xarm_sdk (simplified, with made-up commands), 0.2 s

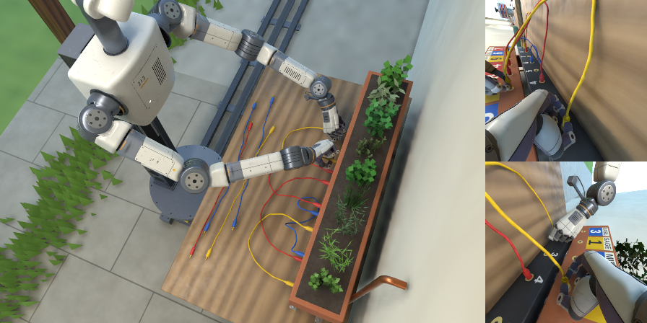R 746 71 132, 71 3 -70, -4 100 0, 3, tips 20 34 107, 19 58 107, 7 45 63, -10 43 56, -22 42 51. L 738 249 32, 72 14 -68, 0 98 21, 2, tips 20 -34 106, 18 -59 107, 6 -45 63, -10 -43 56, -22 -42 51. Base. Camera 799 -553 1422, -26 35 -90, 91 40 -10
right.set_servo_cartesian([745.9, 71.3, 132.3, 179.9, 45.2, -177.7])
right.set_gripper_position(23)
right.move_thumb(19.6, 34.2, 106.8)
right.move_index(18.7, 58.4, 107.3)
right.move_middle(6.5, 45.3, 62.5)
right.move_ring(-10.2, 42.9, 56.0)
right.move_little(-21.8, 41.6, 50.5)
left.set_servo_cartesian([738.0, 248.6, 32.0, 162.8, 44.8, 167.6])
left.set_gripper_position(19)
left.move_thumb(19.5, -34.4, 106.4)
left.move_index(18.4, -58.6, 107.5)
left.move_middle(6.3, -44.6, 62.8)
left.move_ring(-9.8, -42.7, 55.9)
left.move_little(-22.2, -41.9, 50.7)
base.move(0.0, 0.0, 0.0)

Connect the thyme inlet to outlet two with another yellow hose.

right.set_servo_cartesian([747.7, 70.4, 131.2, 179.9, 45.1, -177.7])
right.set_gripper_position(4)
right.move_thumb(20.1, 49.2, 97.8)
right.move_index(21.2, 43.9, 98.3)
right.move_middle(6.6, 44.5, 63.1)
right.move_ring(-10.5, 43.4, 56.3)
right.move_little(-21.5, 41.6, 50.5)
left.set_servo_cartesian([739.8, 248.9, 31.5, 162.8, 44.9, 167.7])
left.set_gripper_position(0)
left.move_thumb(20.0, -49.0, 97.9)
left.move_index(21.9, -44.1, 98.5)
left.move_middle(6.3, -44.6, 62.7)
left.move_ring(-10.3, -42.4, 56.2)
left.move_little(-22.0, -41.9, 50.7)
